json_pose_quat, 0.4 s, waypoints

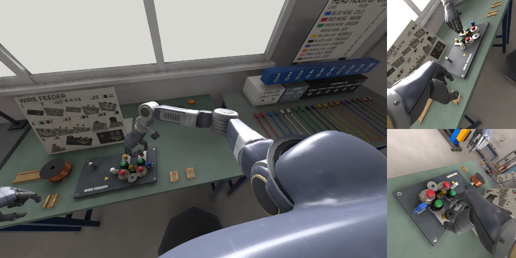R 497 72 63, 0 1 -100, -13 99 1, 38, tips 15 20 125, 24 73 125, 6 73 125, -10 40 66, -21 39 60. L 400 439 131, 1 -1 -100, -62 78 -2, 17, tips 15 -24 125, 16 -69 126, 7 -43 74, -10 -41 66, -22 -39 59. Base. Head -26 52. Camera 102 -31 636, 56 -27 -78, -44 -90 0
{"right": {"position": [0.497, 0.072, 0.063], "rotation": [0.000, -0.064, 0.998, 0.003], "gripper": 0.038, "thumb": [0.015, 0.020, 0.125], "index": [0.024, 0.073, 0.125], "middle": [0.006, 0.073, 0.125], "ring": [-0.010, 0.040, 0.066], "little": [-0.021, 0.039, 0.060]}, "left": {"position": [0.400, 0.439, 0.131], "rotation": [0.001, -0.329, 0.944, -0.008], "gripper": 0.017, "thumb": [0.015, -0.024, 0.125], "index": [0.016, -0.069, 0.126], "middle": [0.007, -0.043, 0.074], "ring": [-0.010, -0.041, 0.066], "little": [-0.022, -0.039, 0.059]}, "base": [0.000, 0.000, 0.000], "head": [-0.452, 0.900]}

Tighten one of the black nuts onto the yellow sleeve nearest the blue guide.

{"right": {"gripper": 0.009, "thumb": [0.016, 0.034, 0.122], "index": [0.024, 0.064, 0.124], "middle": [0.006, 0.064, 0.124], "ring": [-0.010, 0.040, 0.065], "little": [-0.021, 0.039, 0.059]}, "left": {"rotation": [0.002, -0.329, 0.944, -0.008], "gripper": 0.016, "thumb": [0.015, -0.025, 0.125], "index": [0.015, -0.069, 0.126], "middle": [0.007, -0.043, 0.075], "little": [-0.021, -0.039, 0.059]}, "head": [-0.450, 0.900]}
